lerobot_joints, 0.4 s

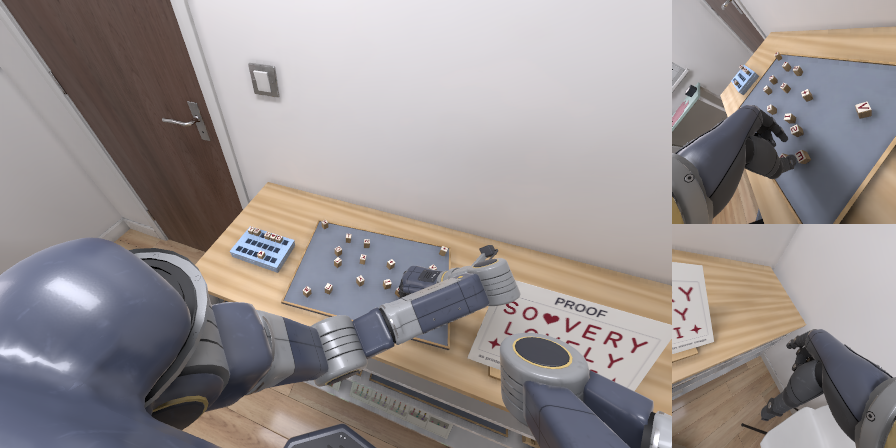R joints -13 58 71 127 -42 -99 -46, 334 -446 256, 0 0 -100, 68 -73 0, 72, tips 15 -12 123, 15 106 124, 6 44 75, -10 40 66, -22 39 60. L joints -29 39 -12 60 -28 -115 111, 493 55 70, 0 0 -100, -13 -99 0, 13, tips 15 -27 125, 15 -66 125, 6 -44 74, -10 -40 66, -21 -39 60. Torso joints 640. Base. Head 32 47. Camera 101 41 701, 58 36 -73, 53 -85 0
{"right_j1.pos": -13.3, "right_j2.pos": 58.5, "right_j3.pos": 71.0, "right_j4.pos": 127.4, "right_j5.pos": -42.4, "right_j6.pos": -98.7, "right_j7.pos": -45.5, "right_grip.pos": 75, "right_thumb_x.pos": 15.1, "right_thumb_y.pos": -12.3, "right_thumb_z.pos": 123.0, "right_index_x.pos": 15.3, "right_index_y.pos": 105.5, "right_index_z.pos": 123.8, "right_middle_x.pos": 6.0, "right_middle_y.pos": 43.8, "right_middle_z.pos": 74.6, "right_ring_x.pos": -9.8, "right_ring_y.pos": 40.4, "right_ring_z.pos": 66.3, "right_little_x.pos": -21.7, "right_little_y.pos": 39.1, "right_little_z.pos": 60.1, "left_j1.pos": -28.5, "left_j2.pos": 38.7, "left_j3.pos": -11.8, "left_j4.pos": 60.5, "left_j5.pos": -27.5, "left_j6.pos": -115.1, "left_j7.pos": 110.8, "left_grip.pos": 13, "left_thumb_x.pos": 14.9, "left_thumb_y.pos": -27.4, "left_thumb_z.pos": 124.5, "left_index_x.pos": 15.2, "left_index_y.pos": -66.4, "left_index_z.pos": 125.1, "left_middle_x.pos": 6.4, "left_middle_y.pos": -43.7, "left_middle_z.pos": 74.0, "left_ring_x.pos": -9.8, "left_ring_y.pos": -40.2, "left_ring_z.pos": 66.1, "left_little_x.pos": -21.0, "left_little_y.pos": -39.0, "left_little_z.pos": 59.6, "t1.pos": 640.0, "forward.pos": 0.0, "left.pos": 0.0, "turn_left.pos": 0.0, "pan.pos": 32.1, "tilt.pos": 47.1}

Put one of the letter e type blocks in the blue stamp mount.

{"right_j1.pos": -13.1, "right_j2.pos": 58.6, "right_j3.pos": 70.9, "right_j4.pos": 127.4, "right_j5.pos": -42.5, "right_j6.pos": -98.9, "right_j7.pos": -45.6, "right_grip.pos": 75, "right_thumb_x.pos": 14.9, "right_thumb_y.pos": -12.0, "right_thumb_z.pos": 123.1, "right_index_x.pos": 15.6, "right_index_y.pos": 105.6, "right_index_z.pos": 124.2, "right_middle_x.pos": 6.0, "right_middle_y.pos": 43.9, "right_middle_z.pos": 74.7, "right_ring_x.pos": -9.8, "right_ring_y.pos": 40.6, "right_ring_z.pos": 66.5, "right_little_x.pos": -21.3, "right_little_y.pos": 39.8, "right_little_z.pos": 60.8, "left_j1.pos": -32.1, "left_j2.pos": 41.1, "left_j3.pos": -7.1, "left_j4.pos": 53.8, "left_j5.pos": -28.3, "left_j6.pos": -113.6, "left_j7.pos": 116.1, "left_grip.pos": 13, "left_thumb_x.pos": 14.8, "left_thumb_y.pos": -27.7, "left_thumb_z.pos": 124.6, "left_index_x.pos": 15.0, "left_index_y.pos": -66.2, "left_index_z.pos": 125.1, "left_middle_x.pos": 6.5, "left_middle_y.pos": -43.2, "left_middle_z.pos": 74.2, "left_ring_x.pos": -9.8, "left_ring_y.pos": -40.7, "left_ring_z.pos": 65.6, "left_little_x.pos": -21.5, "left_little_y.pos": -39.0, "left_little_z.pos": 58.9, "t1.pos": 639.5, "forward.pos": 0.0, "left.pos": 0.1, "turn_left.pos": 0.0, "pan.pos": 32.0, "tilt.pos": 47.1}
